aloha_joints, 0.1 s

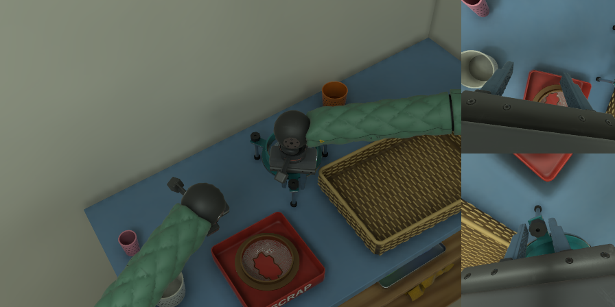R joints 73 32 -92 84 -104 77 -88, 854 -127 97, 0 0 -100, 61 79 0, 36. L joints 62 41 -76 105 48 -76 -112, 825 139 168, 41 -6 -91, 5 -99 9, 80. Torso joints 841. Camera 108 327 1288, 59 -23 -77, -47 -88 -9
[1.075, 0.716, -1.319, 1.829, 0.833, -1.323, -1.962, 0.72, 1.274, 0.561, -1.607, 1.473, -1.818, 1.348, -1.538, 0.32, 0.841]

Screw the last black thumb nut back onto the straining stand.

[1.076, 0.716, -1.319, 1.830, 0.833, -1.323, -1.962, 0.72, 1.294, 0.560, -1.639, 1.472, -1.799, 1.329, -2.027, 0.32, 0.841]
